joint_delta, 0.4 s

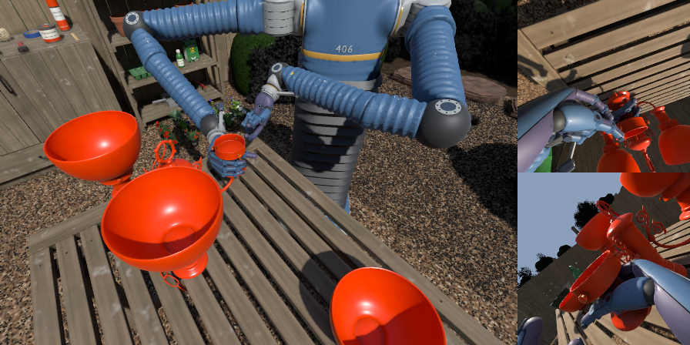R joints 92 81 -124 130 114 38 46, 583 -283 156, 43 90 0, 90 -43 1, 28, tips 15 4 145, 22 51 142, 6 43 138, -11 56 139. L joints 83 -2 -99 124 15 -98 -71, 483 -293 200, 94 -33 13, -5 24 97, 9, tips 23 -22 145, 23 -61 142, 5 -31 67, -8 -29 61. Torso joints 322. Camera 1110 -134 651, -70 -14 -70, -17 99 -3

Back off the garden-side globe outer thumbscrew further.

R501500501498491491515485t502511501i498490496m500500500r499497499 L460458518453501360298499t499500500i500499500m500500501
